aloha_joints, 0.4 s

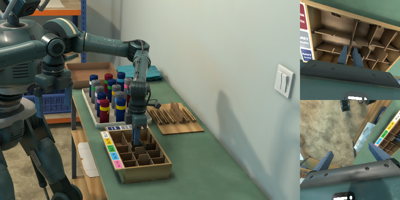R joints 111 42 -90 112 -70 97 -108, 389 -143 290, 0 0 -100, 0 100 0, 110. L joints 83 40 -95 95 84 -81 -71, 480 180 76, 0 0 -100, 80 -60 0, 18. Torso joints 371. Base. Camera 1395 -1069 921, -52 75 -40, 81 59 6
[1.446, 0.699, -1.659, 1.659, 1.463, -1.413, -1.245, 0.16, 1.943, 0.727, -1.572, 1.959, -1.218, 1.690, -1.888, 1.00, 0.371, 0.000, 0.000, 0.000]

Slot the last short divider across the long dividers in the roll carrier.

[1.517, 0.818, -1.596, 1.730, 1.527, -1.512, -1.058, 0.16, 1.943, 0.725, -1.572, 1.959, -1.218, 1.690, -1.887, 1.00, 0.371, 0.000, 0.000, 0.000]
